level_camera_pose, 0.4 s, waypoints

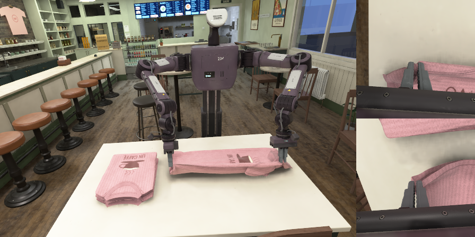R -79 618 812, 0 97 -23, -1 23 97, 3. L 477 640 825, 1 97 -22, -100 0 -2, 7. Base. Camera 752, -3 42 91, 100 7 0
R480654453500597477499523597003 L619660456501597478400500498007 B500500500

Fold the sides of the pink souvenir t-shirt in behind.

R480663446500597477499523597005 L619668451501597477400500498007
